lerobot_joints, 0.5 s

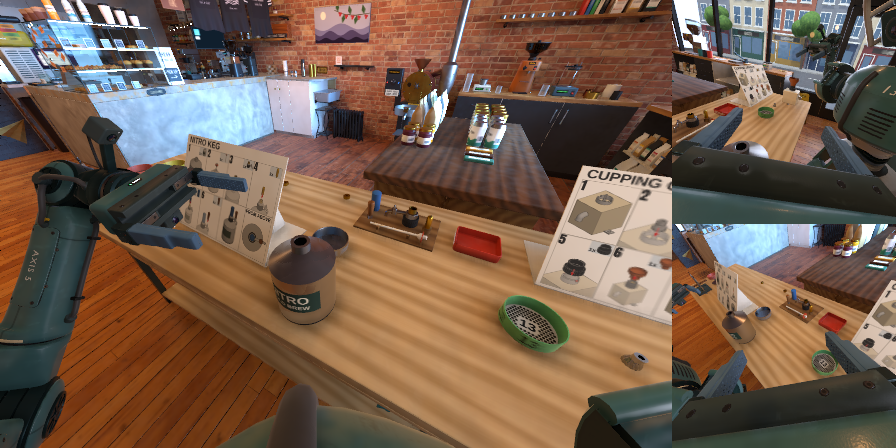R joints 121 130 -35 134 -41 95 7, 151 -361 395, 83 24 -50, 30 -95 3, 110. L joints 41 30 -10 104 -52 89 -48, 388 111 307, -29 -95 -7, -95 29 -8, 110. Torso joints 380. Base. Head -8 37. Camera 116 -13 472, 79 -11 -60, -14 -99 0
{"right_j1.pos": 120.9, "right_j2.pos": 129.9, "right_j3.pos": -35.4, "right_j4.pos": 134.0, "right_j5.pos": -41.3, "right_j6.pos": 94.9, "right_j7.pos": 6.7, "right_grip.pos": 100, "left_j1.pos": 41.0, "left_j2.pos": 29.9, "left_j3.pos": -9.8, "left_j4.pos": 104.2, "left_j5.pos": -52.5, "left_j6.pos": 88.8, "left_j7.pos": -47.9, "left_grip.pos": 100, "t1.pos": 380.0, "forward.pos": 0.0, "left.pos": 0.0, "turn_left.pos": 0.0, "pan.pos": -7.9, "tilt.pos": 37.2}

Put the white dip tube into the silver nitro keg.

{"right_j1.pos": 120.8, "right_j2.pos": 129.8, "right_j3.pos": -35.2, "right_j4.pos": 134.1, "right_j5.pos": -41.2, "right_j6.pos": 94.8, "right_j7.pos": 6.8, "right_grip.pos": 100, "left_j1.pos": 40.9, "left_j2.pos": 30.0, "left_j3.pos": -9.8, "left_j4.pos": 104.1, "left_j5.pos": -52.4, "left_j6.pos": 88.9, "left_j7.pos": -47.9, "left_grip.pos": 100, "t1.pos": 380.0, "forward.pos": 0.1, "left.pos": -15.1, "turn_left.pos": 0.4, "pan.pos": -7.9, "tilt.pos": 37.2}
